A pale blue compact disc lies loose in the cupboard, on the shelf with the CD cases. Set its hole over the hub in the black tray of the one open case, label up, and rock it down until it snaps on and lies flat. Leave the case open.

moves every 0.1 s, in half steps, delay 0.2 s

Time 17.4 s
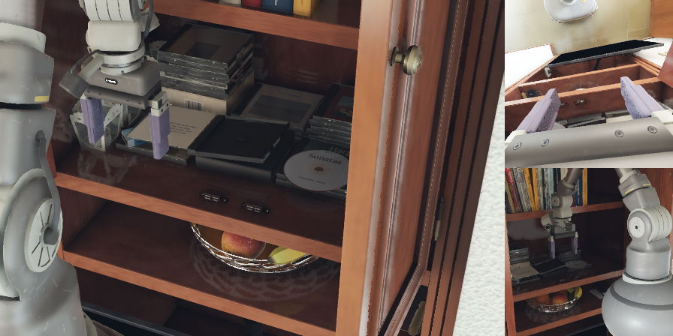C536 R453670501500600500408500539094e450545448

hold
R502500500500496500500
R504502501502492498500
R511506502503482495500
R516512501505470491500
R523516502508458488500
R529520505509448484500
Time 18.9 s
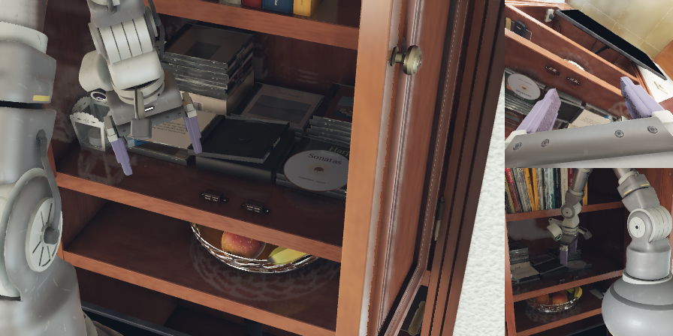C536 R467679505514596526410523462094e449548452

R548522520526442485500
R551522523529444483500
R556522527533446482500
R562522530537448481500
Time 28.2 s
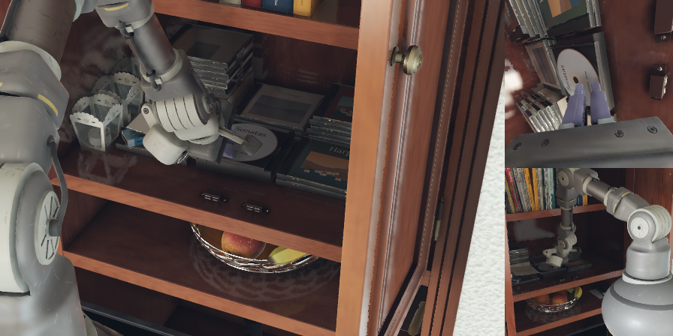C536 R489703550527574561470567432000e448586481

R517512538
R510518521
R504520509
R500522502
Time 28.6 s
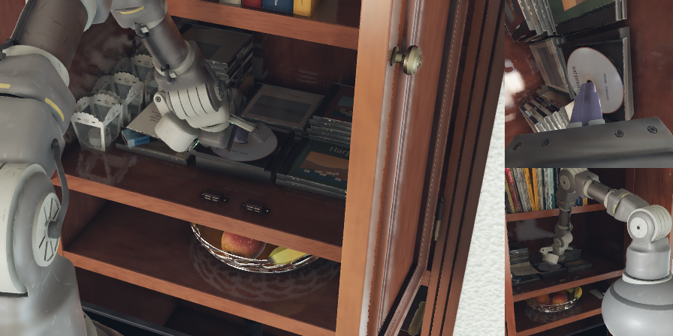C536 R493704558527574561470567432000e451591482

R500518500
R500516498
hold
hold
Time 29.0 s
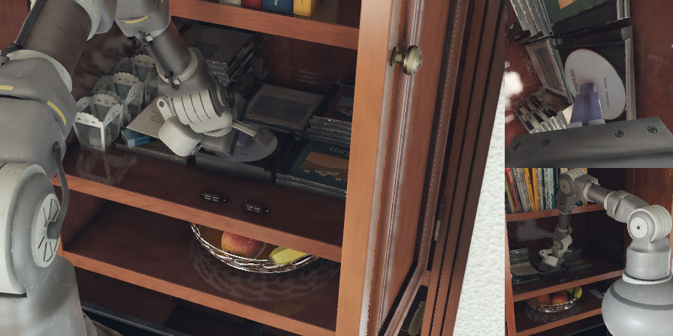C536 R493707559527574562470568433000e451593483

hold
R500500500
R500482498
R497462492
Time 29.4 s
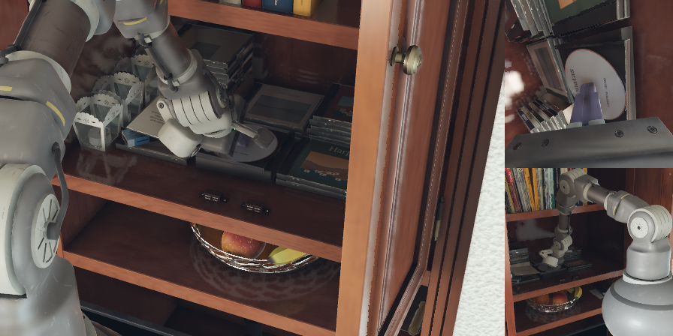C536 R493707559527573562471568433000e451593483

R493442483
R484434464
R477432449
R470436432
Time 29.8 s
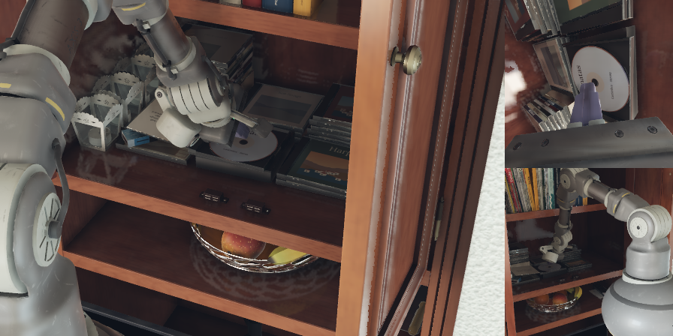C536 R492699556527574562470567432000e450585480

R467442418498500500540e475420460
R464452413498500500540e475428460
R465460417500502500540e475438462
R469472430500500500540e476454470
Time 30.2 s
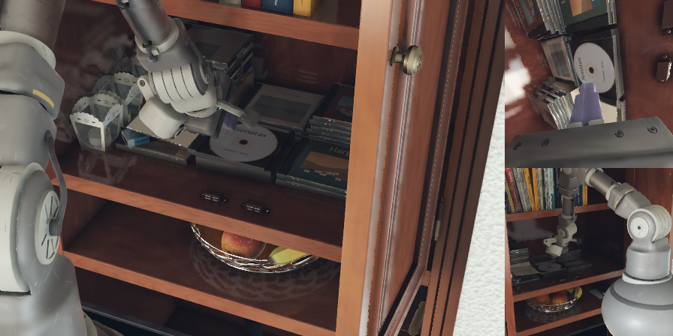C536 R485687541527574561470567432000e446571474

R476480445500500500540
R488490468498500500540
R496496487500500500540
R500498498500500500539
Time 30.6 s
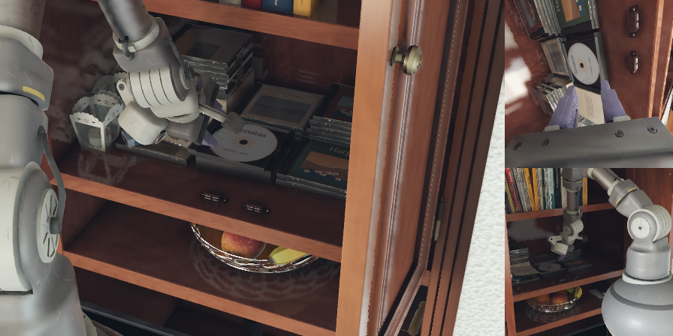C536 R481684533527574561470567432065e442564469

hold
hold
hold
hold
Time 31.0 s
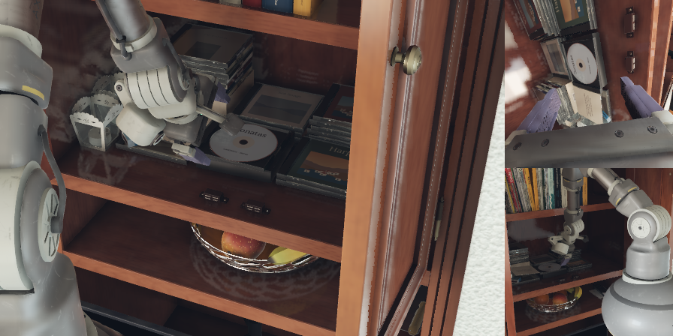C536 R481684533527574562470567432094e442564469

hold
hold
hold
hold
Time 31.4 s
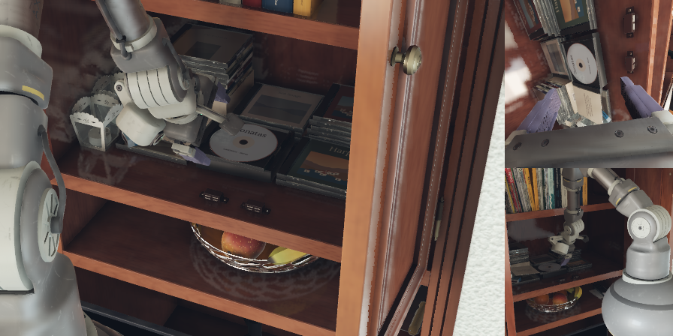C536 R481684533527574561470567432094e442564469

hold
hold
hold
hold
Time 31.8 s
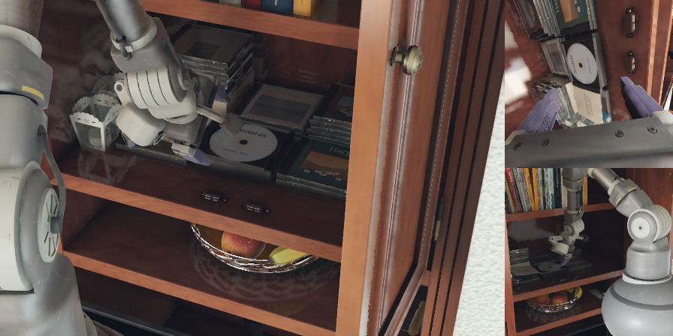C536 R481684533527574561470567432094e442564469

done
